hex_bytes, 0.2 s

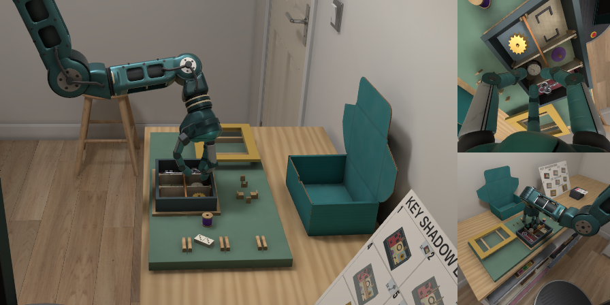R -38 717 1304, -3 100 0, -61 -2 79, 28, tips 0 -23 153, 19 11 152, -19 11 152. Base. Camera 803, 2 45 89, 100 -5 0

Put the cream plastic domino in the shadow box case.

7FD8007DB800800800CCC8007F47FD800800800800800800800800800
